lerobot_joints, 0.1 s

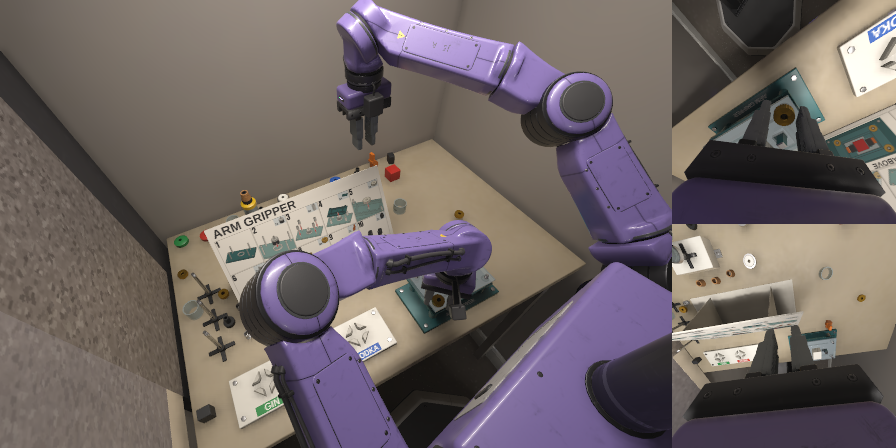R joints 129 11 61 49 86 127 -2, 590 -119 352, 0 0 -100, -18 -98 0, 21. L joints 119 -1 71 111 -46 -76 68, 295 -89 91, 0 0 -100, 82 57 0, 37. Torso joints 749. Base. Camera 160 250 747, 54 -35 -77, -60 -79 -7
{"right_j1.pos": 128.9, "right_j2.pos": 10.8, "right_j3.pos": 61.5, "right_j4.pos": 49.0, "right_j5.pos": 85.8, "right_j6.pos": 126.9, "right_j7.pos": -1.9, "right_grip.pos": 23, "left_j1.pos": 119.0, "left_j2.pos": -0.6, "left_j3.pos": 71.4, "left_j4.pos": 111.1, "left_j5.pos": -45.9, "left_j6.pos": -75.7, "left_j7.pos": 67.8, "left_grip.pos": 40, "t1.pos": 748.8, "forward.pos": 0.0, "left.pos": 0.0, "turn_left.pos": 0.0}

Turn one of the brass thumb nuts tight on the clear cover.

{"right_j1.pos": 128.9, "right_j2.pos": 10.8, "right_j3.pos": 61.5, "right_j4.pos": 49.0, "right_j5.pos": 85.8, "right_j6.pos": 126.9, "right_j7.pos": -1.9, "right_grip.pos": 23, "left_j1.pos": 126.9, "left_j2.pos": -3.3, "left_j3.pos": 67.0, "left_j4.pos": 111.4, "left_j5.pos": -41.1, "left_j6.pos": -67.1, "left_j7.pos": 96.2, "left_grip.pos": 40, "t1.pos": 748.5, "forward.pos": 0.0, "left.pos": 0.0, "turn_left.pos": 0.0}
